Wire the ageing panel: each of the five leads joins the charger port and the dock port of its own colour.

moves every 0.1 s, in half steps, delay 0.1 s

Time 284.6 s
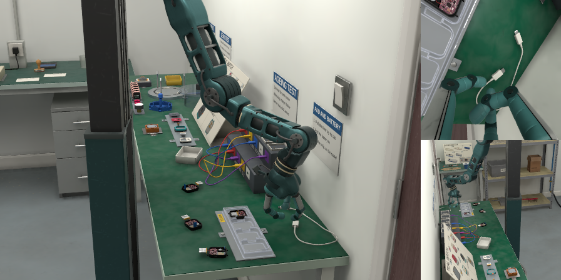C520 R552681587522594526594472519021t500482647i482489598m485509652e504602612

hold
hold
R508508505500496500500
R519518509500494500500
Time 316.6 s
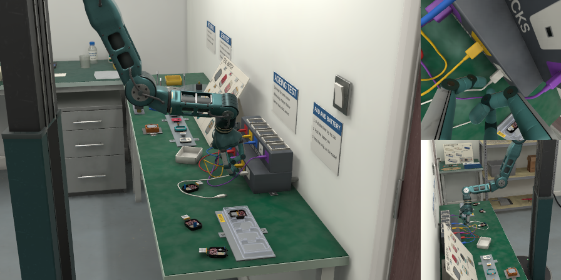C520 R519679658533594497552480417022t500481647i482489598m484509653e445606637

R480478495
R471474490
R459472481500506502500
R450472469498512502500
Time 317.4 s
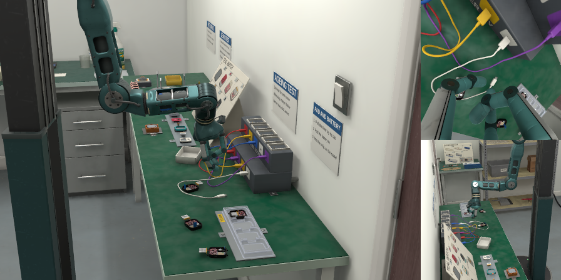C520 R502671648530595490540478411022t500481647i482489598m484509653e426611634

R484526471494520502500
R490524477496516502500
R493520480496512500500
R495516484496508500500
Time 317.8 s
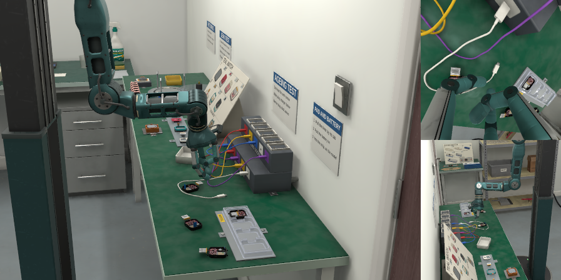C520 R497676641527595482527474407022t500481647i482489598m484509653e421611634

R495508492498504500500
hold
R500500500
hold
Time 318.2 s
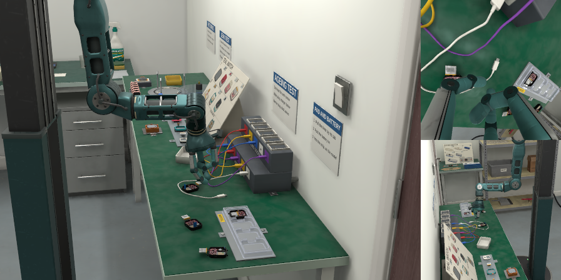C520 R496678638526594479523473406022t500481647i482489598m484509653e420611633

hold
R500502500500492500500
R500504498500482500500
R500506496500474500500
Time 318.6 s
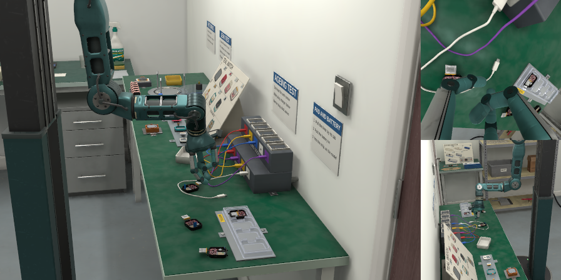C520 R496678638527594480527473408022t500481647i482489598m484509653e420611633

R500506496500468500500
R502506496500466500500
R502506496500464500500
R500506496500464500500
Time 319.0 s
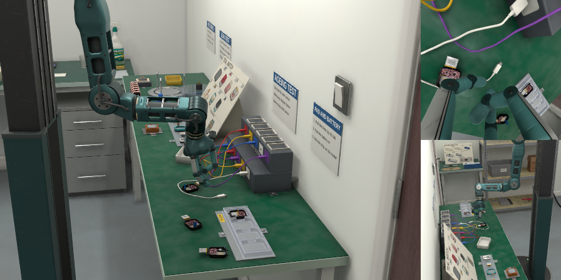C520 R497679638531594487548473416022t500481647i482489598m484509653e421611633

R498506496500464500500
R500506496500468500500
R500506496500470500500
R500504498500474502500
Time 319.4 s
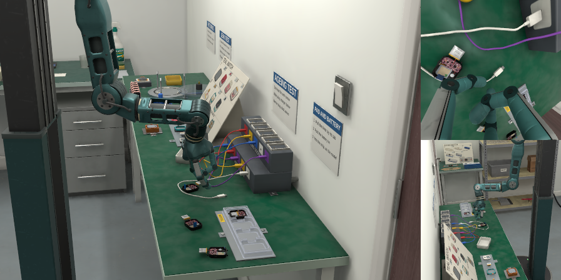C520 R497681637534594496567473431022t500481647i482489598m484509653e424611633

R500504498500480502500
hold
hold
hold
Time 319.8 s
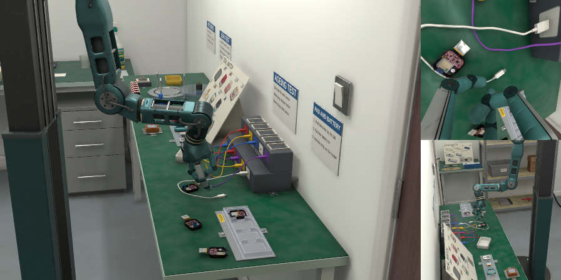C520 R496682637533594500575473440022t500481647i482489598m484509653e426611632

hold
hold
R502498500
hold
R502500500
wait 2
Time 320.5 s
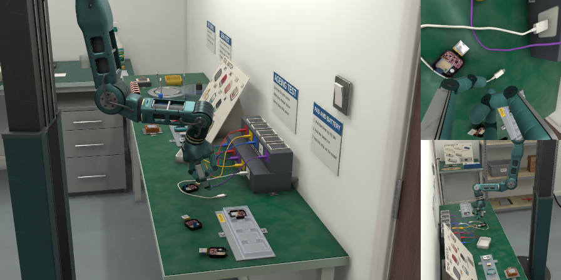C520 R497681637533594500575473440022t500481647i482489598m484509653e426611632

R512508497498500498500
R524518494
R528522492
R526522492
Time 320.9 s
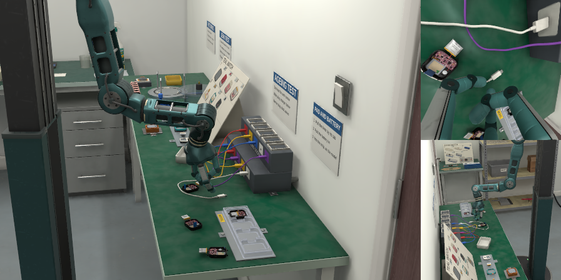C520 R500684636534594499575472440022t500481647i482489598m484509653e429610632

R516522495
R506522498
R500520498
R500516500
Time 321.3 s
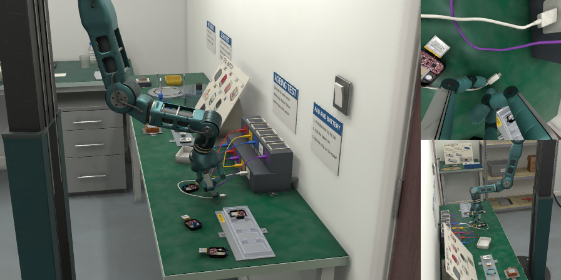C520 R503689635534594499575472440022t500481647i482489598m484509653e434610632

R500512500
R500514502
Rm497502503
hold
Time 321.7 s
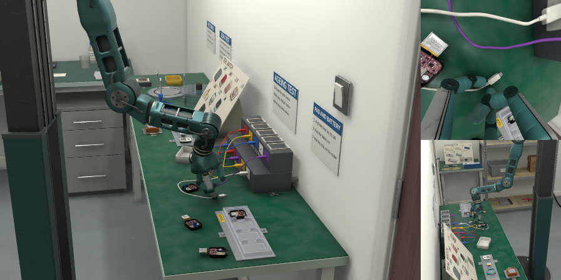C520 R503690634534594498575471440020t500482647i482489598m486508650e435609631

Rt500503496m497502504
hold
Rt500512499m499501504
Rt500511502m514492493
Rm516491489
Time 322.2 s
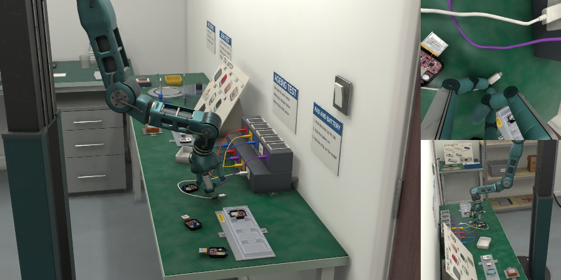C520 R503689634534594498575471440015t500489644i482489598m487507651e435609631

Rt500506501
R500508506502500500500t500507498m512493491
Rt500511495m512493492
Rt500511492m513493491
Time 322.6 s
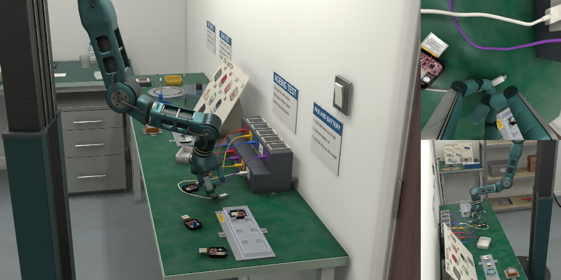C520 R503691635534594498575472440007t500494647i482489598m493504647e434609631

Rt500510493m514492490
Rt500508494
Rt500507494
hold
